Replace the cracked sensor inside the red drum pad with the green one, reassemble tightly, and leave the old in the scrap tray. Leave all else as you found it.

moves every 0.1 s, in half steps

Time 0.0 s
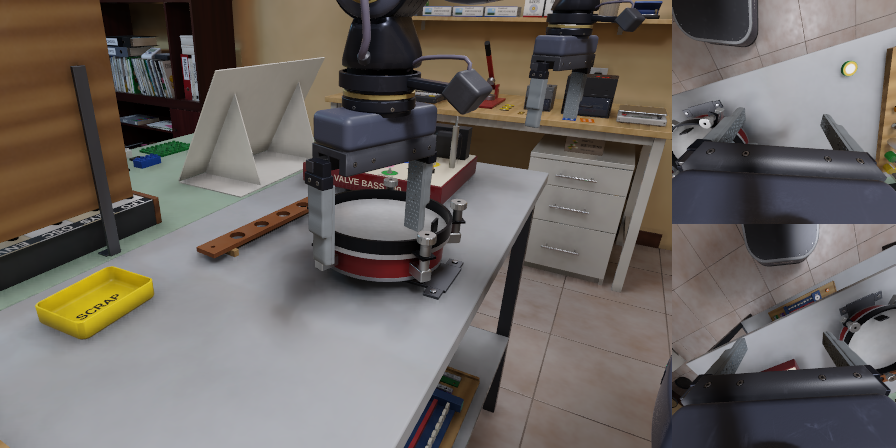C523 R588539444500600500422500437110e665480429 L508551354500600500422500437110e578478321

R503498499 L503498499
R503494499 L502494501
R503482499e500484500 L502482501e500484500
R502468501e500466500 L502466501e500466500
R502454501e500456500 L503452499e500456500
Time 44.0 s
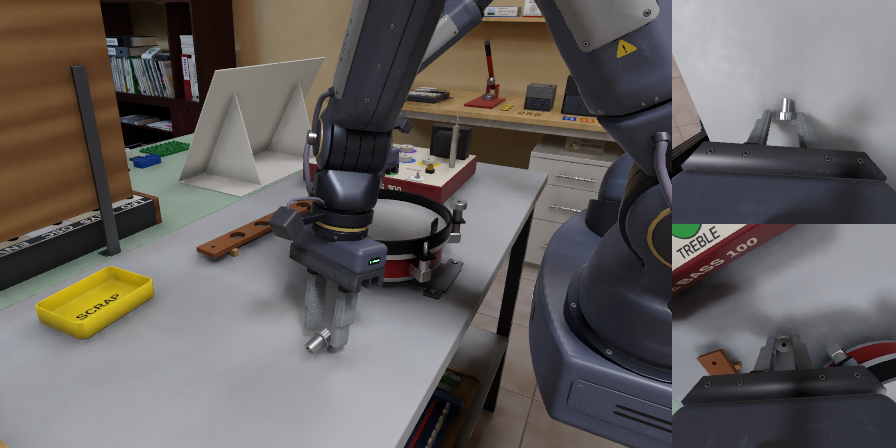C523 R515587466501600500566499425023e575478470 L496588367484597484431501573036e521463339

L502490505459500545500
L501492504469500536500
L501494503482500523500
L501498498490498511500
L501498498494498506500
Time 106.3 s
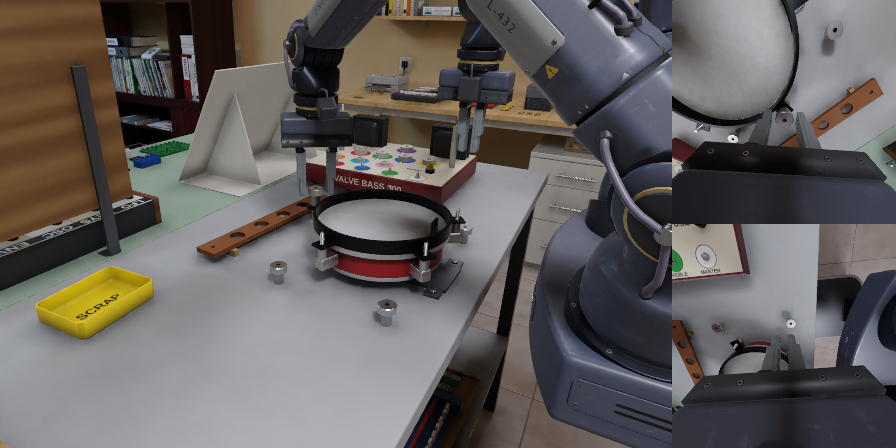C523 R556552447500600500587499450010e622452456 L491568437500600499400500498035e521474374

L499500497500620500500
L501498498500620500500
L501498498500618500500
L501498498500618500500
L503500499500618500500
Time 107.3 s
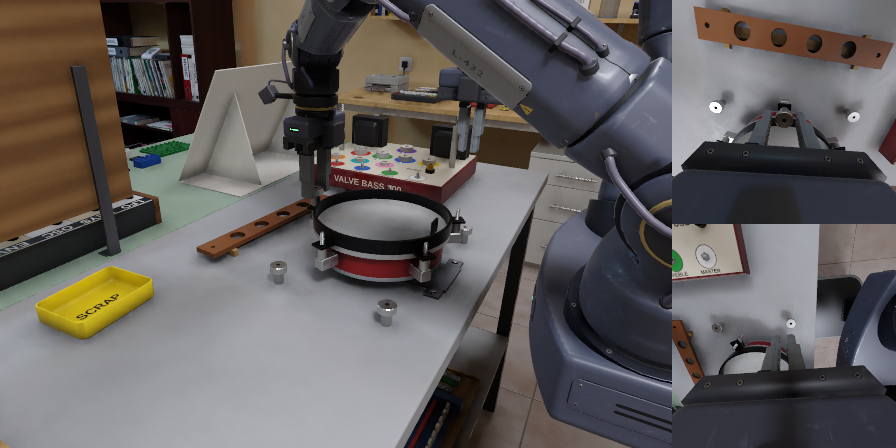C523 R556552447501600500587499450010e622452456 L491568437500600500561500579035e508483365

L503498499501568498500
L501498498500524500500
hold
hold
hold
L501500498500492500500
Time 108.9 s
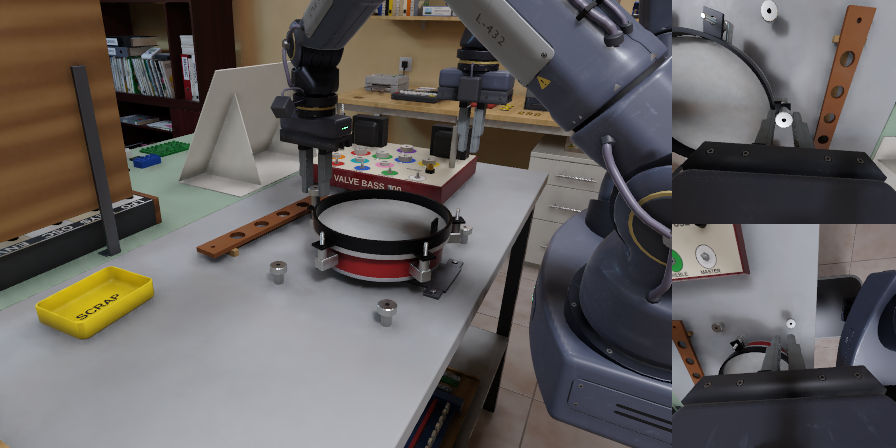C523 R556552447501600500587499450010e622452456 L491568437500600500412500548024e517476371

L501500498500378500500
L501500498498380499500
L501500498498380499500
L501498498500380500500
L501498498499380502500
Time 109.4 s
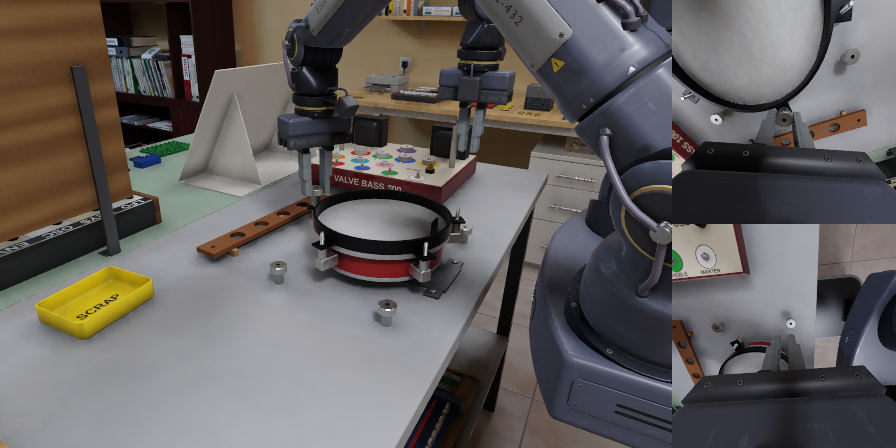C523 R556552447501600500587499450010e622452456 L491568437500600500419500442023e525473376

L501498498500378500500
L501498498500380500500
L501500498499380502500
L503498499500380500500
L501498498500382500500
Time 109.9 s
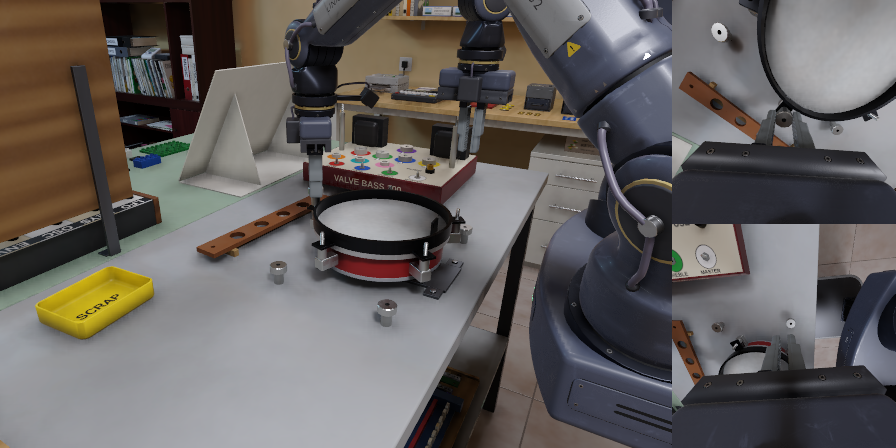C523 R556552447501600500587499450010e622452456 L491568437501600500517500402023e532472382

L503498499500380500500
L501498498500380500500
L501498498500380500500
L501498498500382500500
L501498498500380500500
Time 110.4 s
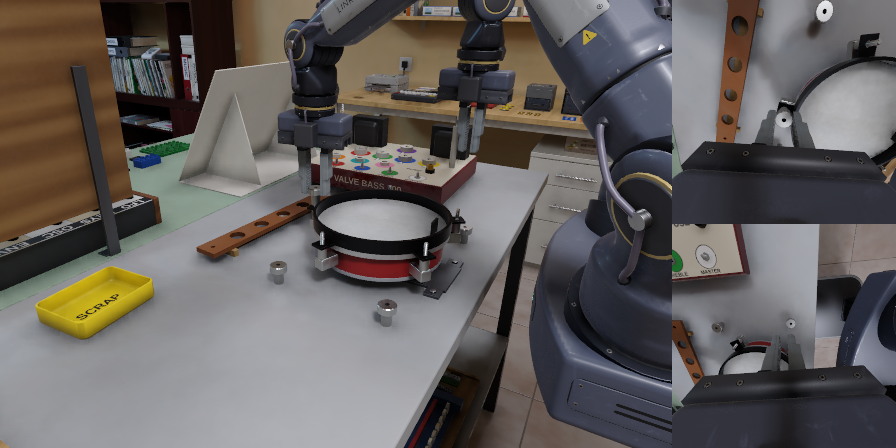C523 R556552447501600500587499450010e622452456 L491568437500600501596500474023e541472389

L501496498500382500500
L501494498500382500500
L501492498500390500500
L501492498500430500500
L501492498500476500500
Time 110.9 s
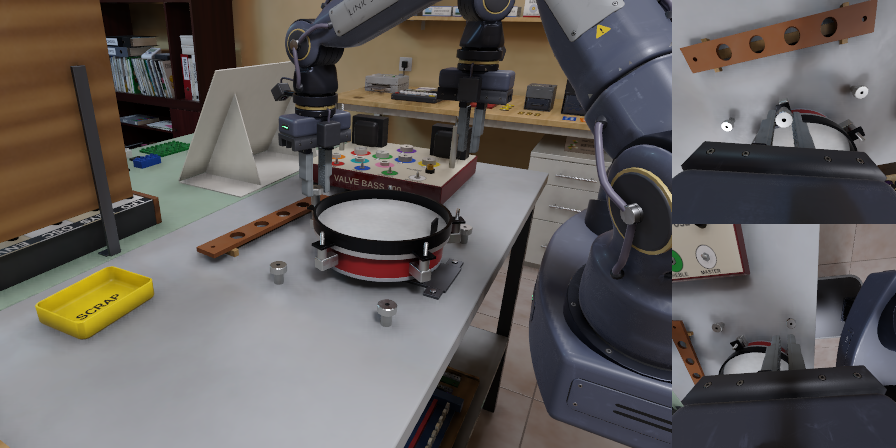C523 R556552447501600500587499450010e622452456 L491568437500600501577500564023e548474394

hold
hold
hold
L501498498500500500500
L501488498500502500500
L501470498500506500500
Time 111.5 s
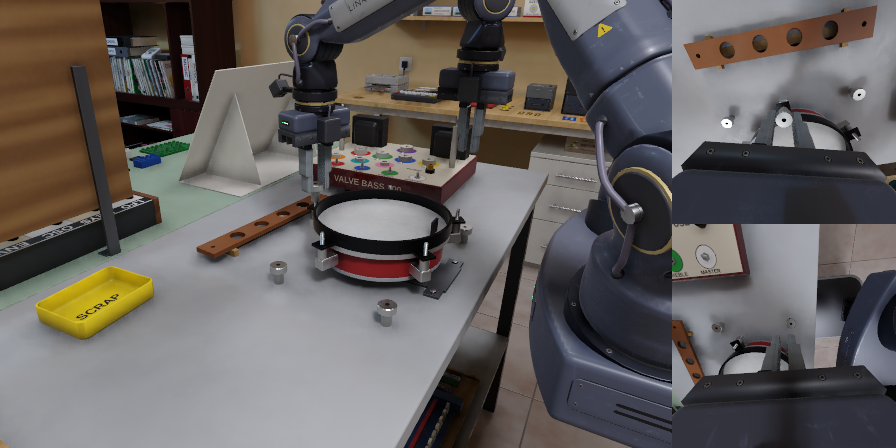C523 R556552447501600500587499450010e622452456 L491566437500600500576500565023e548474394

L490462492500530500500
L470470483500568500500
L453484476500594500500
L446498471500604500500
L454514474500602500500
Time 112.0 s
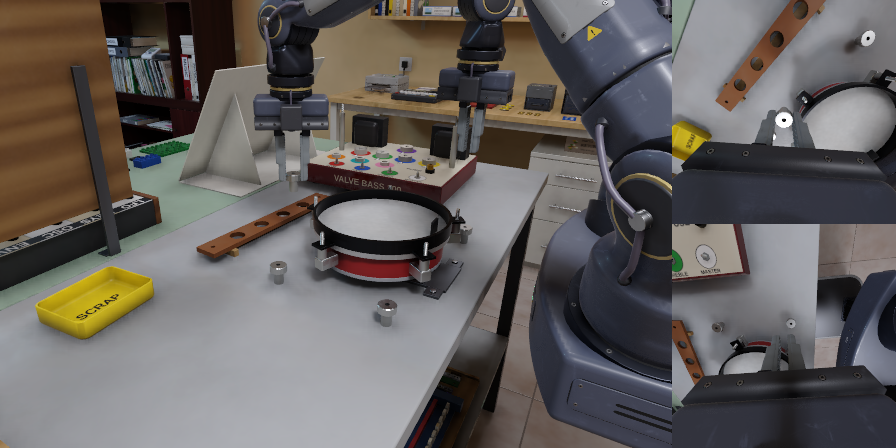C523 R556552447501600500587499450010e622452456 L481561432500600500600500497023e539472388

L463534479500604500500
L475546485500602500500
L485556489500604500500
L494558494501602498500
L497560497501604498500
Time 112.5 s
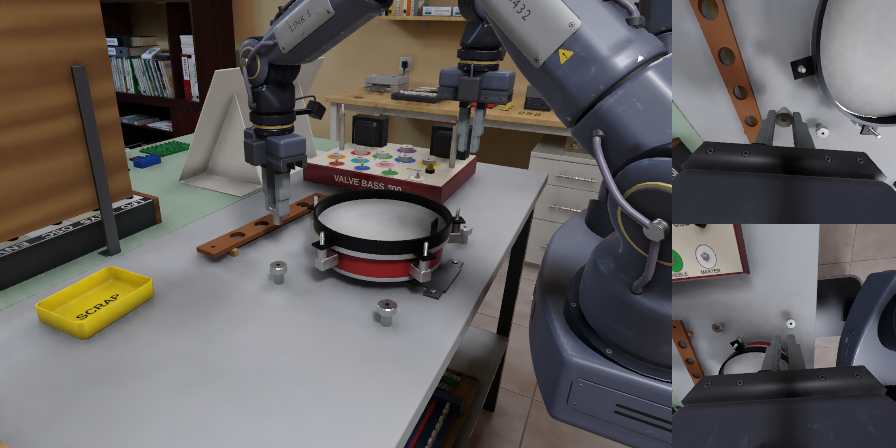C523 R556552447500600500587499450010e622452456 L475576429501600500554499416023e526477383

L499554497502594501500
L503544499502572501500
L503532499500546500500
L501524498500522500500
L501516498
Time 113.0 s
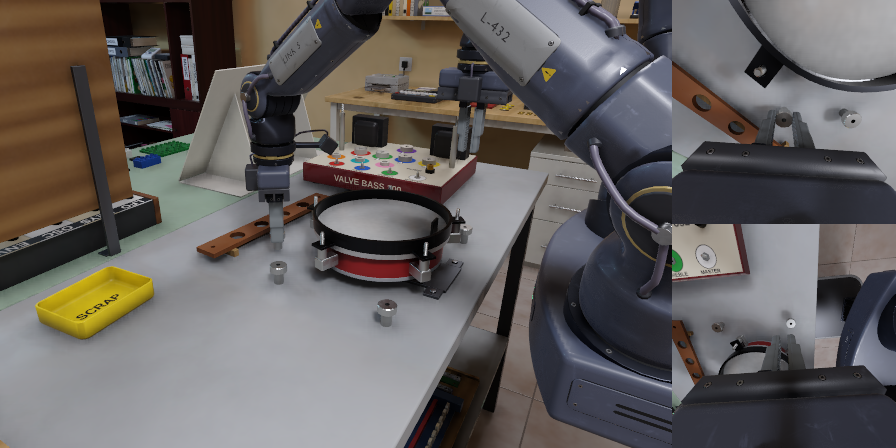C523 R556552447501600500587499450010e622452456 L475586429500600500509500400023e520482383

L503512499
L503506499
hold
L501500498
hold
hold
L501500498500500500511
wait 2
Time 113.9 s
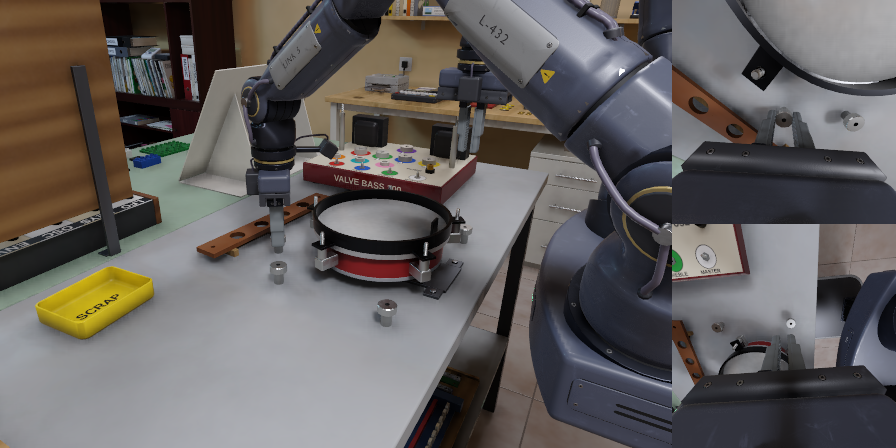C523 R556552447501600500587499450010e622452456 L475587429501600500509500400025e520483383

hold
hold
hold
L503490499
L501478498
L501460498500512500500
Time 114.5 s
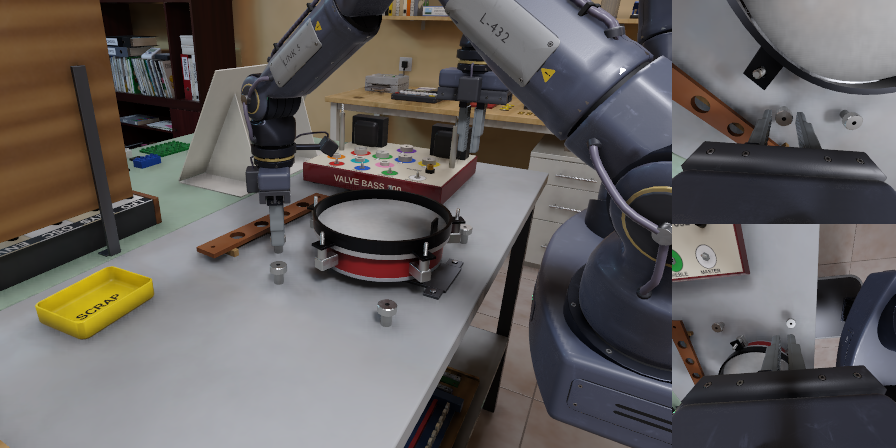C523 R556552447501600500587499450010e622452456 L475585429501600500509500400034e520482383

L501444498500534500500
R497500490 L503430497500554500510
R488500475 L503422491500570500500
R476498454 L508424477500580500500
R467498436 L514432460500582500500
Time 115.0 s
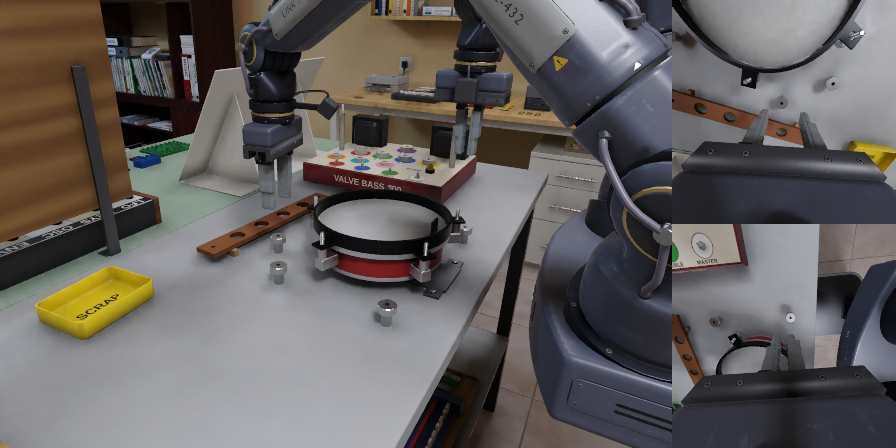C523 R553552442501600499587499450010e618453457 L476567427500600500458500409044e522474373

R461498423 L519448445500580500500
R457498416 L523468432500582500500
R456504413 L526486424500582500500
R456510413 L528494423500582500500
R461524423 L529498421498582499500
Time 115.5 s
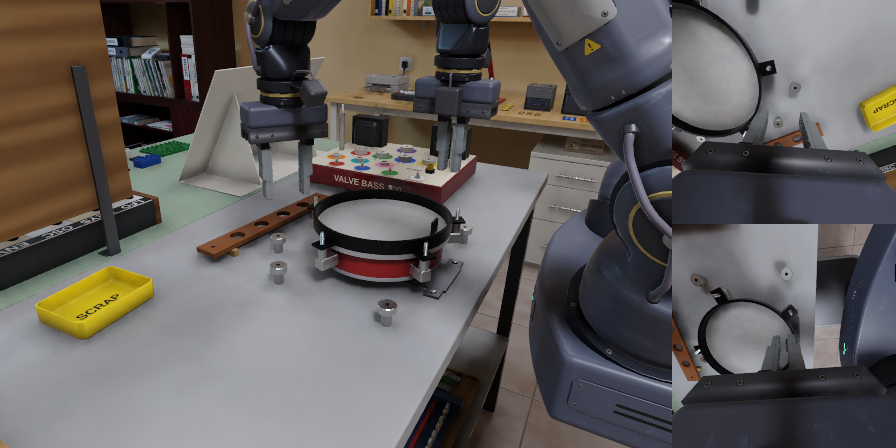C523 R541553419501600500587499450010e598455455 L482560409500600500406500465044e524463354

R471544442 L528498423498580499500
R481552462e436524489 L528498425500580500500
R491540482e459518497 L526498429500576500500
R499524496e479510499 L523498440498564499500
R503514499e489506501 L517498455498546499500
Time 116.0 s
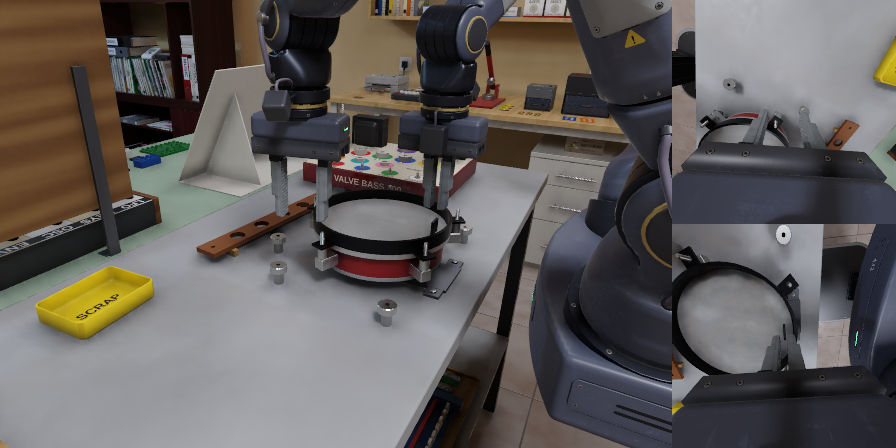C523 R536564410501600500586499450010e585460452 L489559390499600500406500534044e527458336

R502510501 L512500470500532500500
L508500482500520500500
L506498489500510500500
L504498495500504500500
R503500499
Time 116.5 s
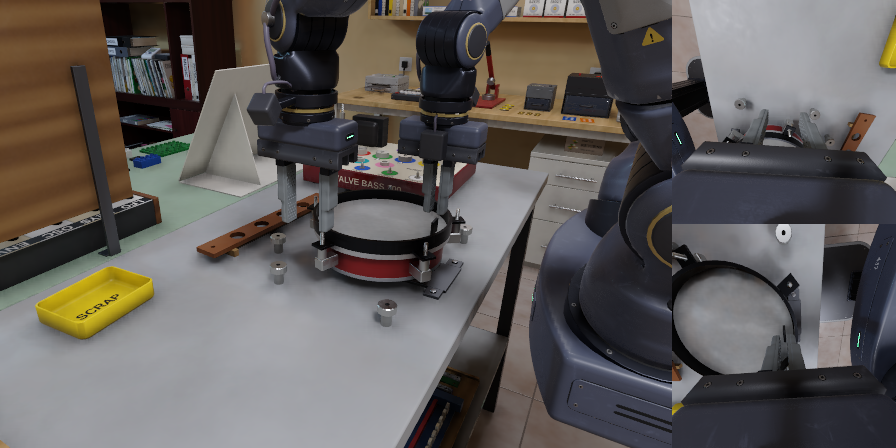C523 R536565410501600500586499450010e584461452 L491560385499600500414499551044e529457332

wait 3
R502498501
L502498501
hold
hold
R503512499 L502500501
R503526499
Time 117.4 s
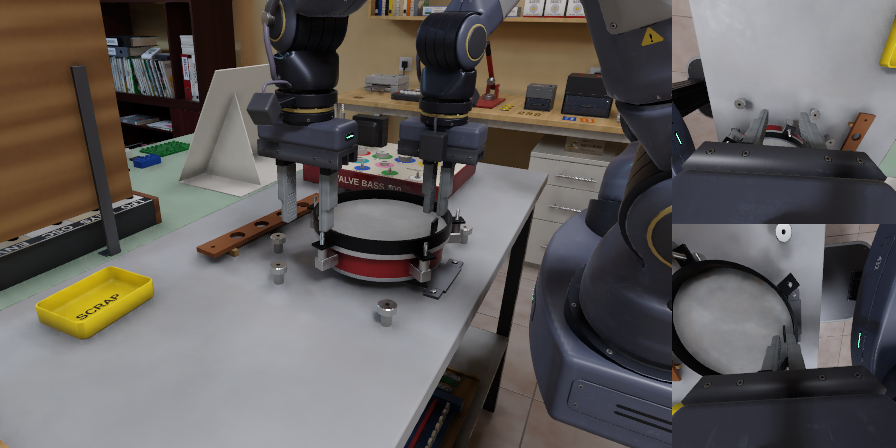C523 R536566410501600500587499450010e583461452 L491560385499600500414500550044e529457332

R502530501 L502498501
R504528501
R504520499
R503512499
R502506501502500501500
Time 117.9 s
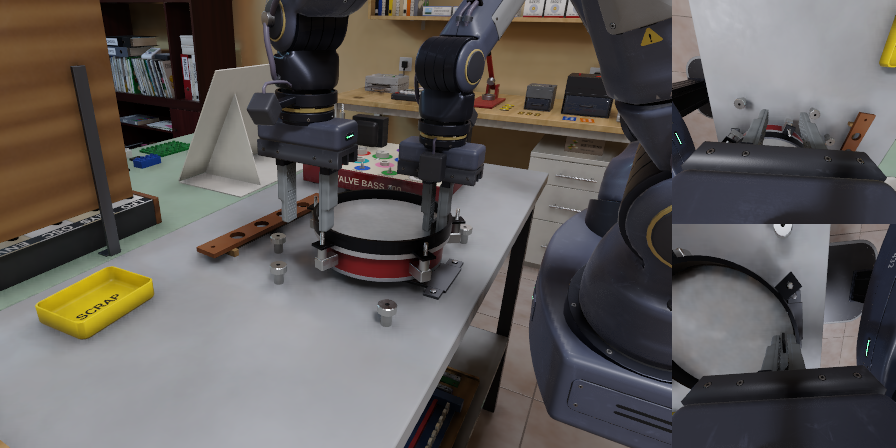C523 R536573410501600500587499450010e579463451 L491560385499600500414500550044e529457332

hold
hold
R501498498500500500491
hold
hold
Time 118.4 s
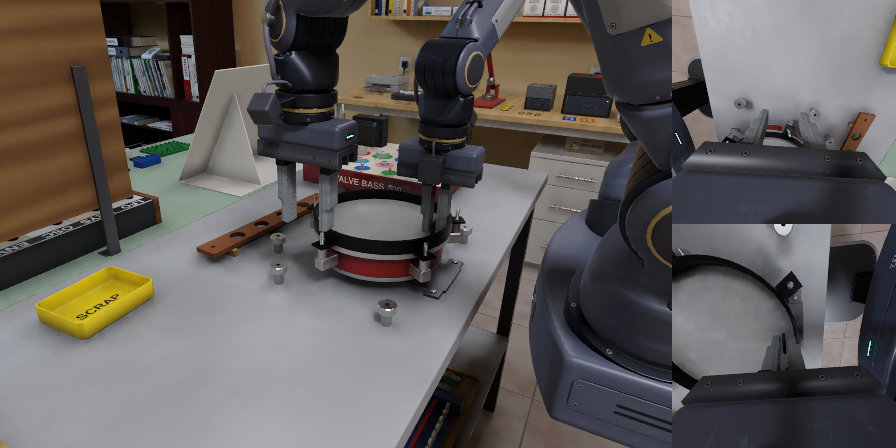C523 R536573410501600500586500450005e579463451 L491560385499600500414500550044e529457332

hold
hold
hold
R502478501
R502454501
R503432503
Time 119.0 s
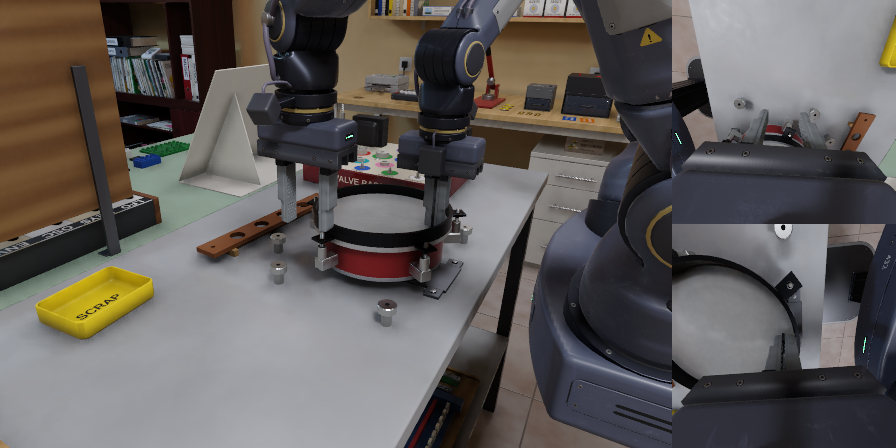C523 R536569410501600500586499450003e581462451 L490560385499600500414500550044e529457332

R506416506
R510412514
R517418525
R524430540
R531438553 L504500501500498500540
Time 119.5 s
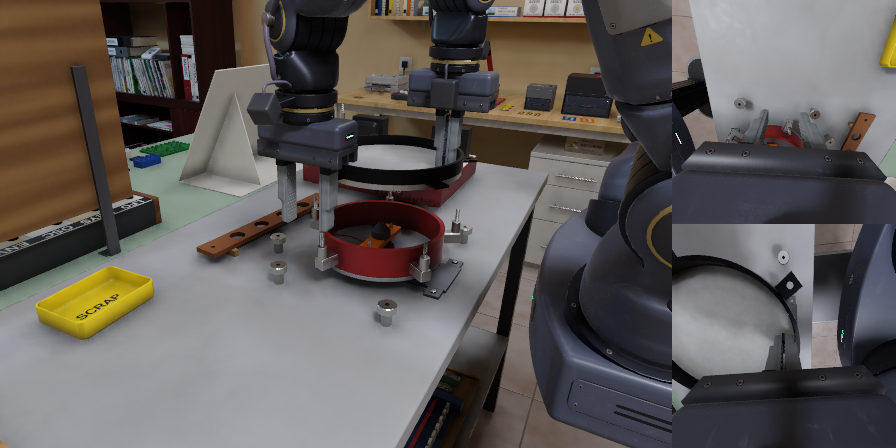C523 R540548416501600500587499450003e599455454 L491560385499600500414500550044e529457332

R539456564 L514498515500484500540
R544472570 L527498532500464500540
R546484575 L541498552500444500540
R546492577 L551498566500428500540
R544498574 L557500574500418500530
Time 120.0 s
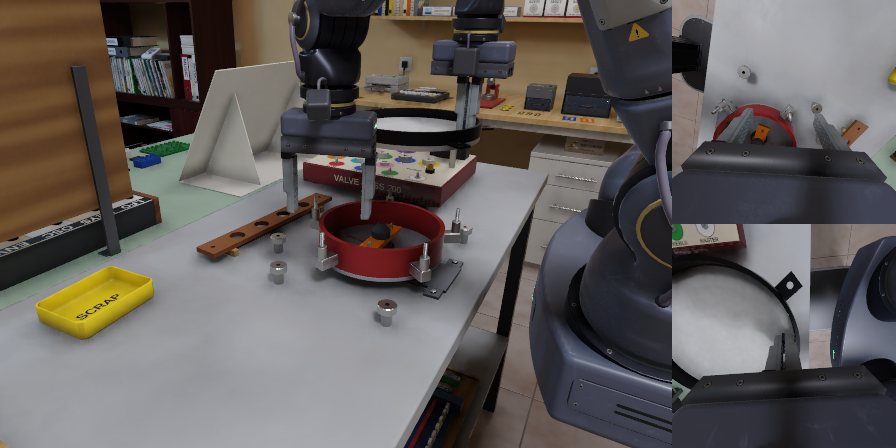C523 R551541435501600500587499450003e620452455 L498560395500600500401500513095e530456339

R546498577 L561500580500410500500
R544498574 L561500580500410500500
R545498572 L562504578500410500500
R539496566 L555522569500412500500
R532496555 L543540555502420501500
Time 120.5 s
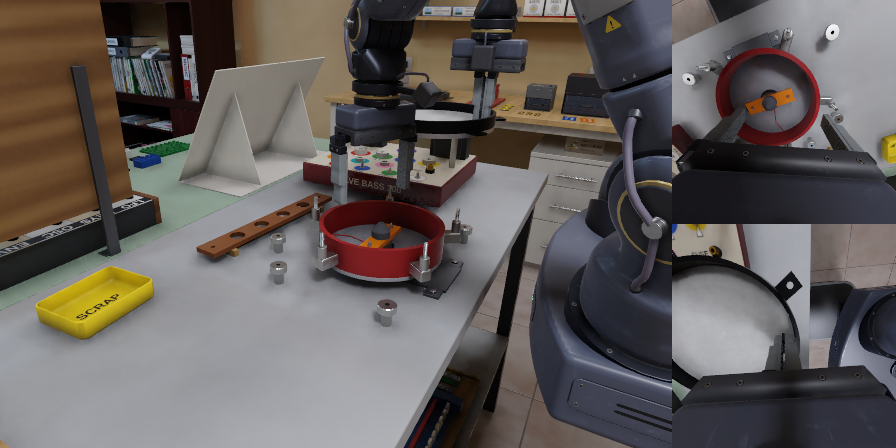C523 R563541455501600500587499450003e633451450 L514562417500600499424499435110e536457358

R523496537 L526542530502440501500
R516496522 L511536512500460500500
L504522501500478500500
R502498501 L501514498502488501500
L501506498503492499500
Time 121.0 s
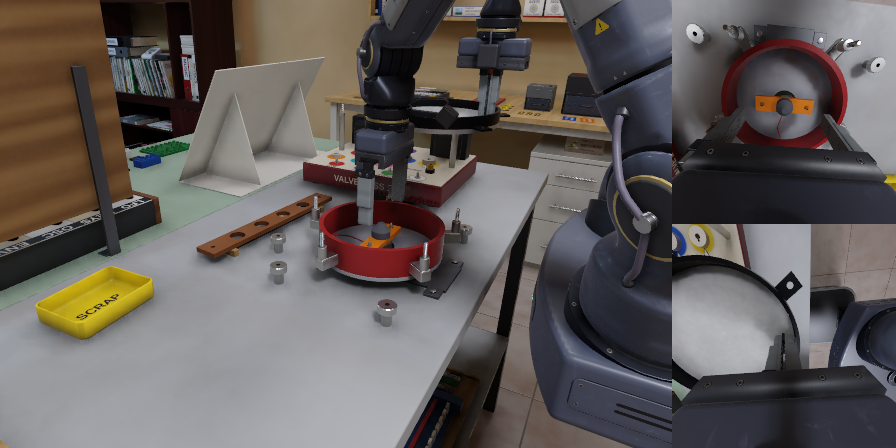C523 R566541461501600500587499450003e636450448 L518570422500600499451499413110e538459367

L501504496
R499496497501500503500
hold
hold
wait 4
L499498496
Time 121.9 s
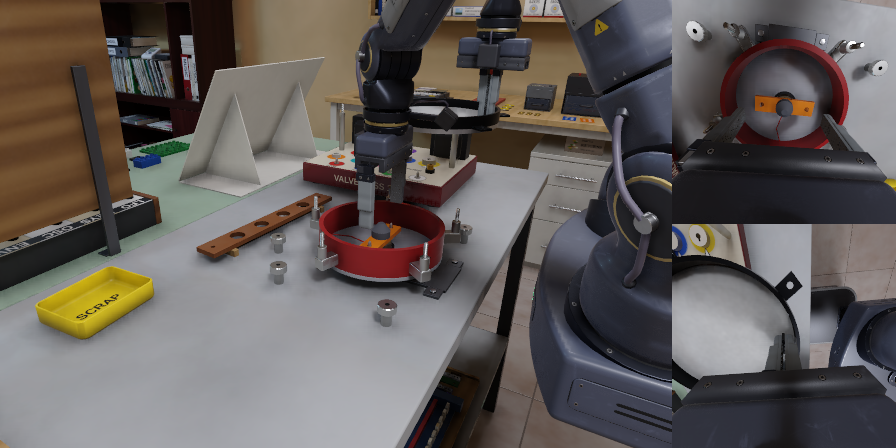C523 R566541461501600500587499450003e636450448 L518571421501600500452500412110e538459367

hold
hold
hold
L503516499
L501534498
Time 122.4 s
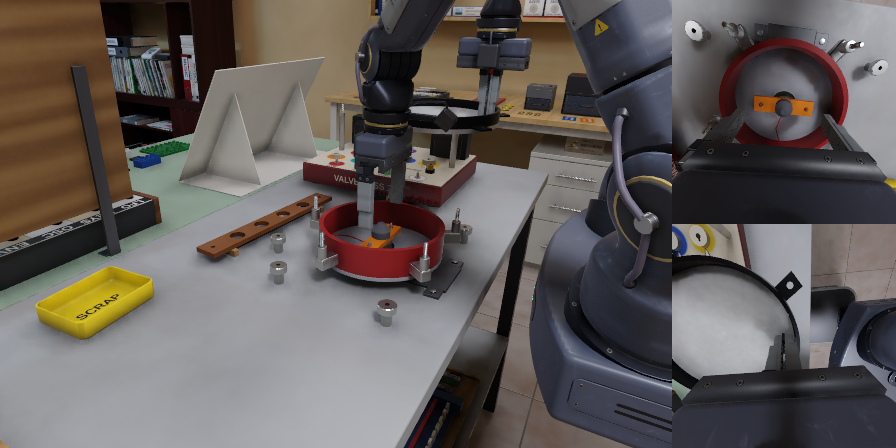C523 R566541461501600500587499450003e636450448 L518572421501600500452500412110e538460368

R501498498 L501544498
L501542498
L501532498
L501520498
hold
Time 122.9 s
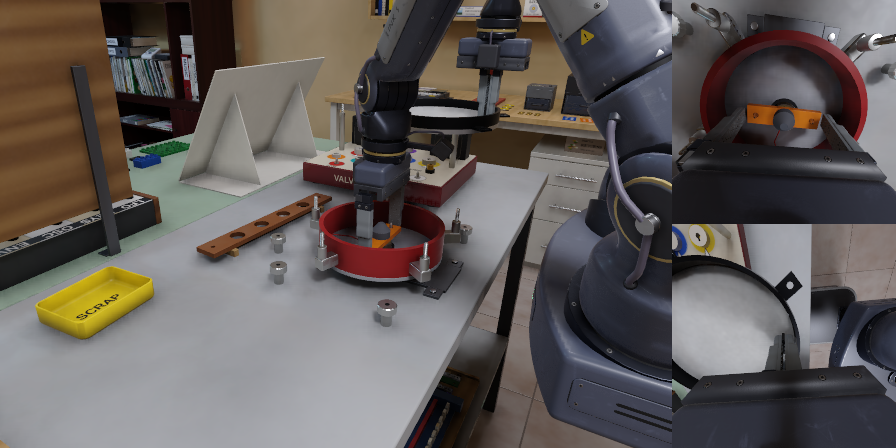C523 R566541461501600500587499450003e636450448 L518582421501600500452500412110e535464373

hold
L501498498499500502486
hold
L501500498500500500500
hold
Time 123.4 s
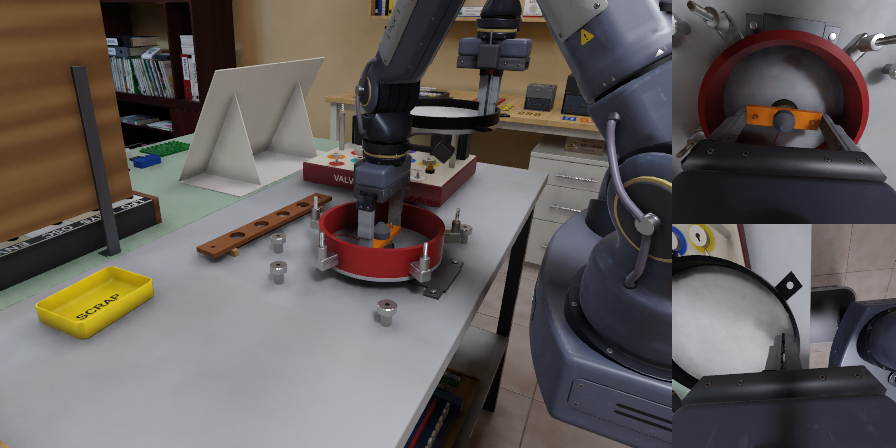C523 R566541461501600500587499450003e636450448 L518582421500600499452500412104e535464374

L501496498
L501480498
L501458496
L498434489500500500490
L491422476
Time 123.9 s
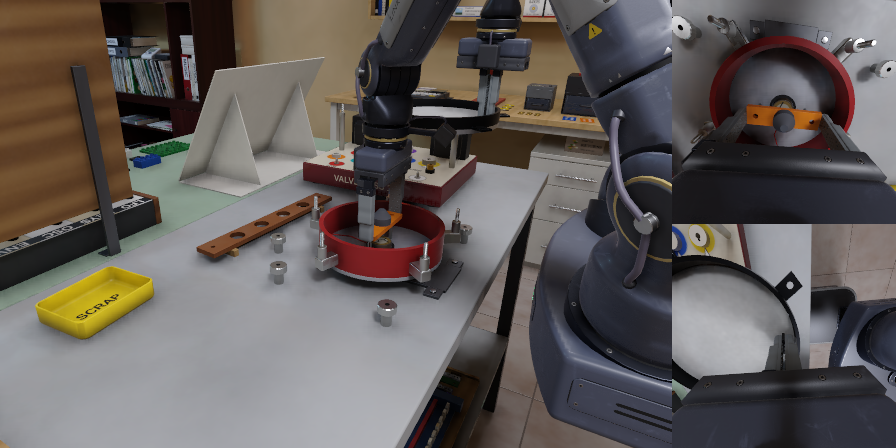C523 R566541461501600500587499450003e636450448 L517574420500600499452500412104e537460369

L479438449
L469462422
L464482407
L463494405
L463500405
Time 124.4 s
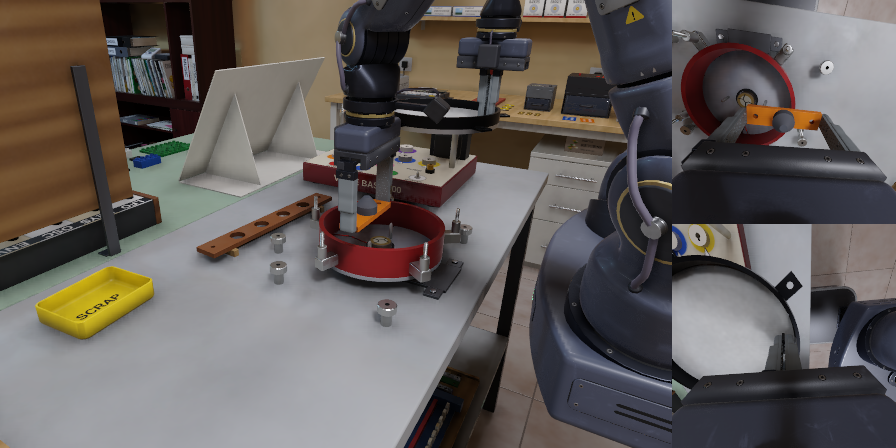C523 R566541461501600500587499450003e636450448 L509564401501600500452500412103e538454350

L463500405
L462504407
L464512412
L472542427
L481570449
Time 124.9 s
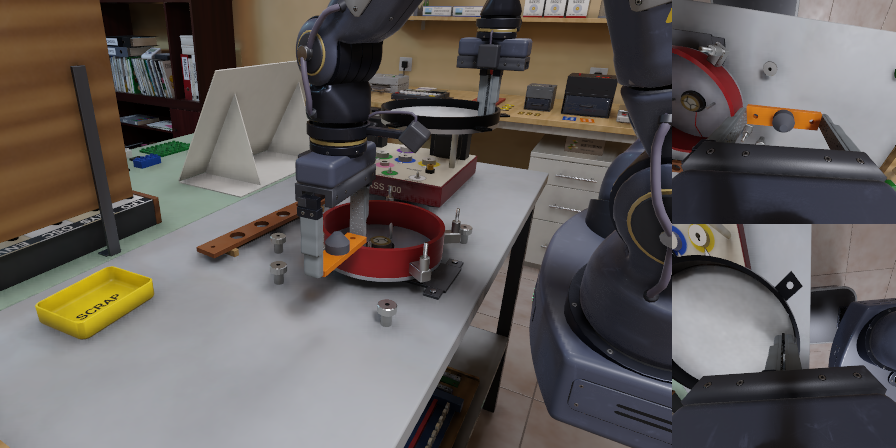C523 R566541461501600500587499450003e636450448 L499569377501600500452500412103e536453338

L490582473
L497578490
L501562496
L503546499
L502528501
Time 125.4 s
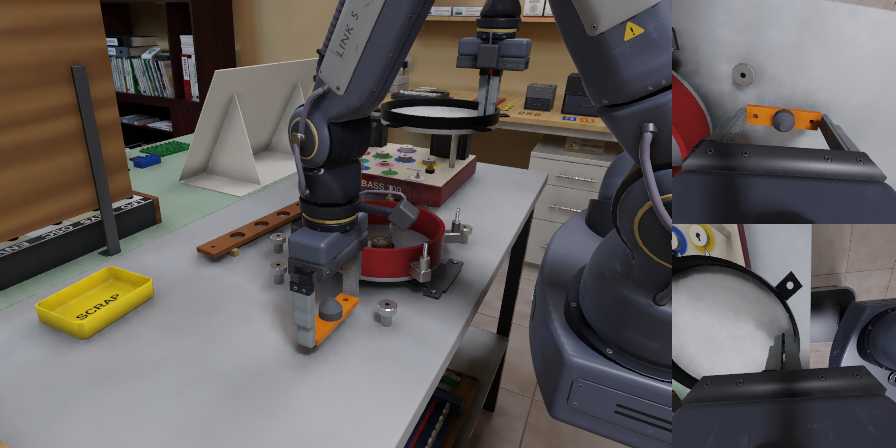C523 R566541461501600500587499450003e636450448 L498588373501600499452499412103e524461347

L502520501
L501514498
L501508498
hold
hold
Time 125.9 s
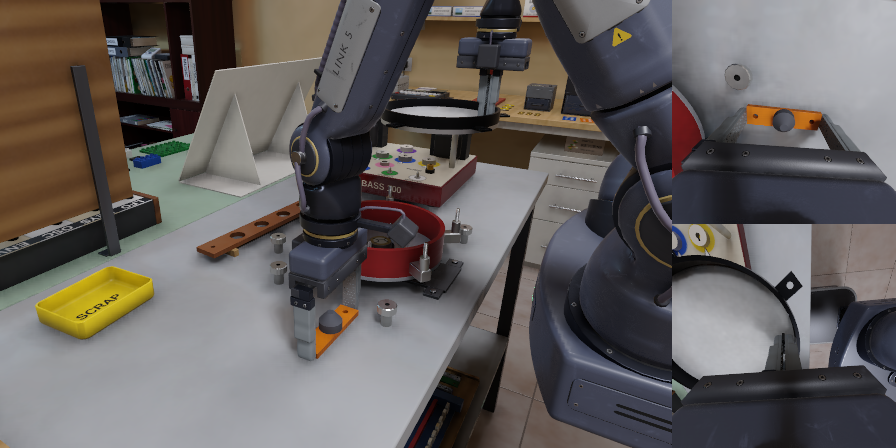C523 R566541461501600500587499450003e636450448 L498592373500600499452499412103e522463349

L502500501502500501510
hold
L501500498500500500500
hold
hold
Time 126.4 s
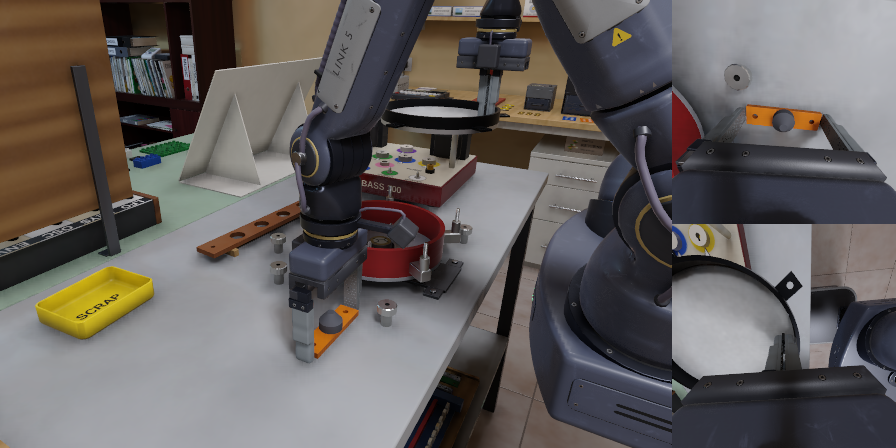C523 R566541461501600500587499450003e636450448 L498592373500600499453499412110e522463349

hold
L502494501
L502478501
L503456499500504500500
L502430501500524500500
L504412506500546500460
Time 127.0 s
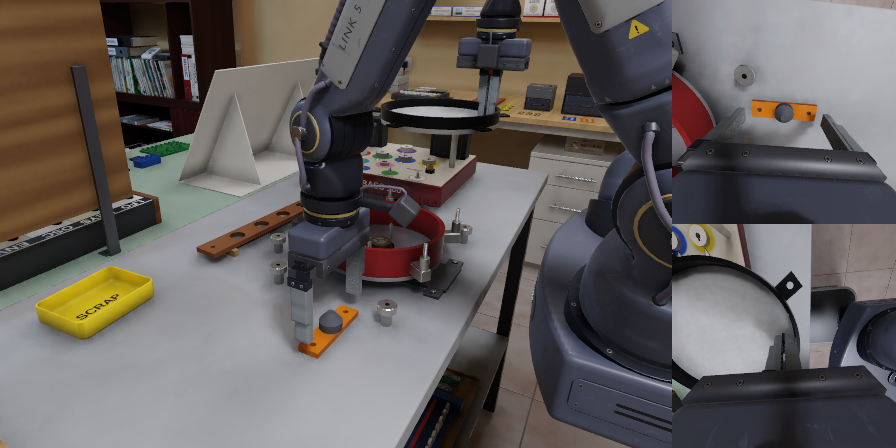C523 R566541461501600500587499450003e636450448 L498583374500600499446500416110e527458343

L511406523500560500460
L519418544500566500460
L529442569500568500460
L538470587500568500460
L542488594500568500470
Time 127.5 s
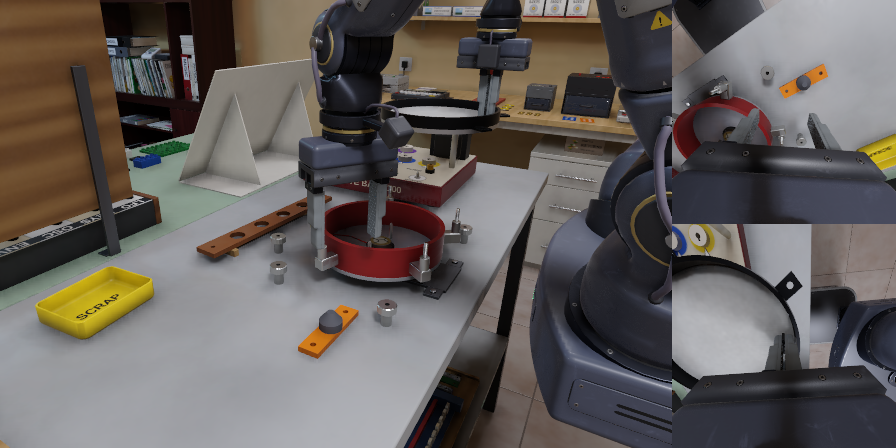C523 R566541461501600500587499450003e636450448 L504565388499600500408499462070e534454338

L543498597500568500500
L543500597501568498500
L542504594501568498500
L538520587500566500500
L533536577500562500500
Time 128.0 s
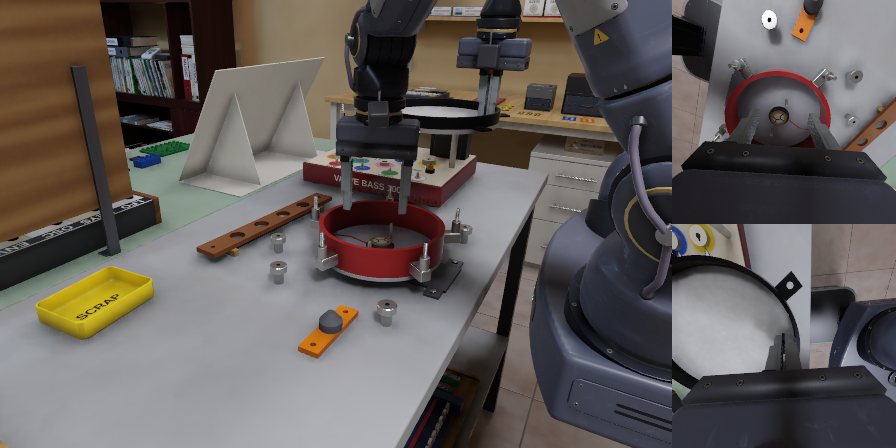C523 R566541461501600500587499450003e636450448 L515566414500600499403500525070e529460355

L521542549502548501500
L510538520502532501500
L505526504502518501500
L503514499
L501508498
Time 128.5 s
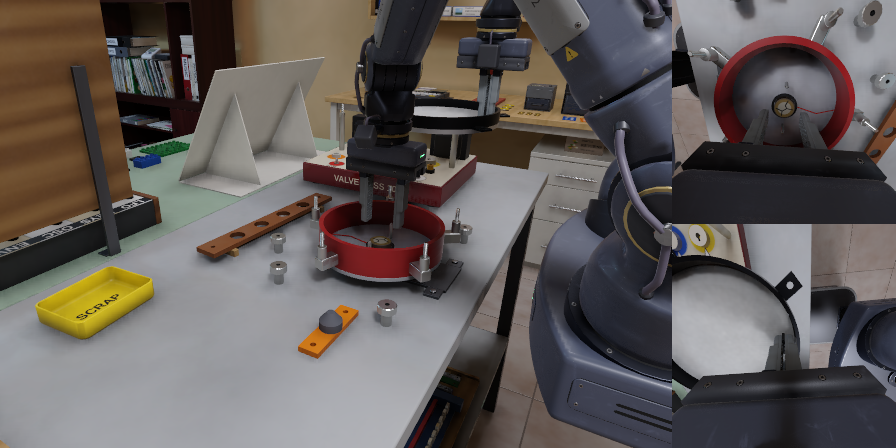C523 R566541461501600500587499450003e636450448 L518575421499600499414500551044e525465363

L499504497
hold
hold
hold
L501512498
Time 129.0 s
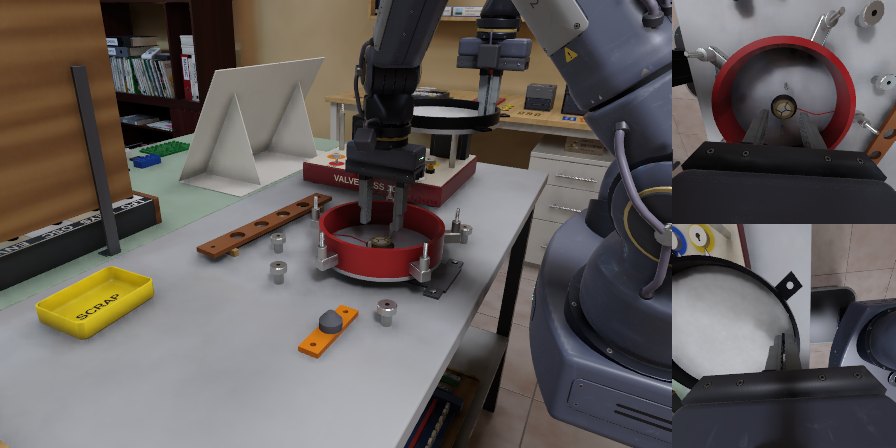C523 R566541461501600500587499450003e636450448 L518576421499600500413500550044e525465363

L501526498
L501530498
L501528498
L501522496
L501514496
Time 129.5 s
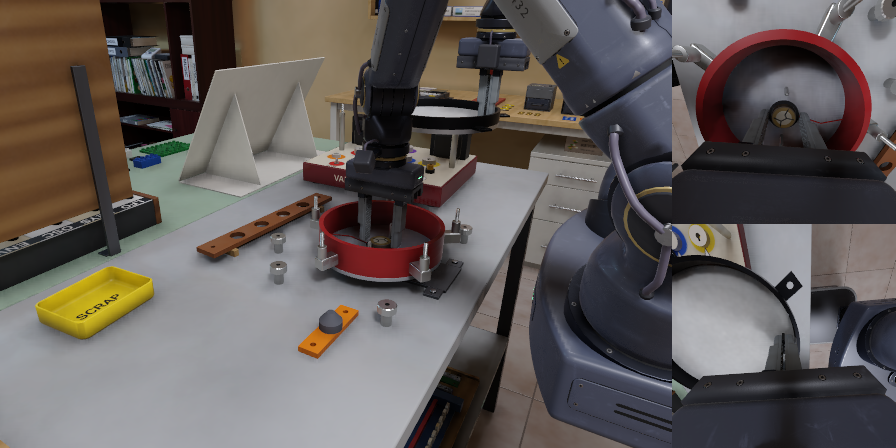C523 R566541461501600500587499450003e636450448 L518584421499600499413500550044e523468367

L501506498
hold
hold
L501498498500500500483
hold
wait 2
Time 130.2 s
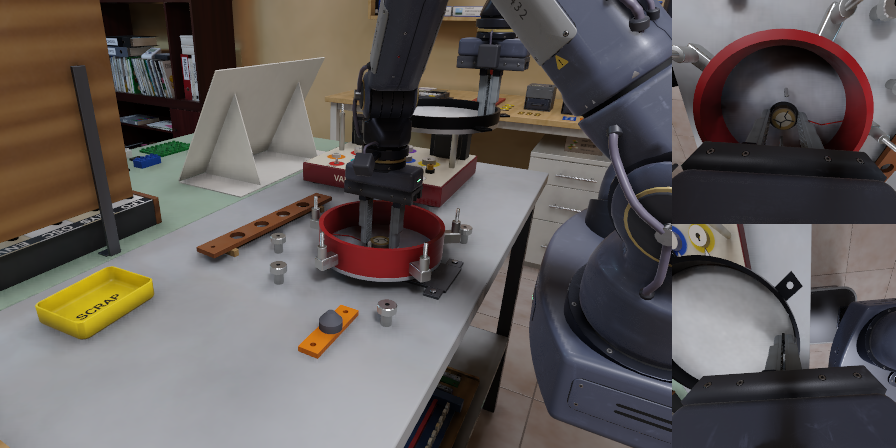C523 R566541461501600500587499450003e636450448 L517584421500600499413500550035e523469368

hold
hold
L501496498
L501478498500500500490
L501456498
L491430495
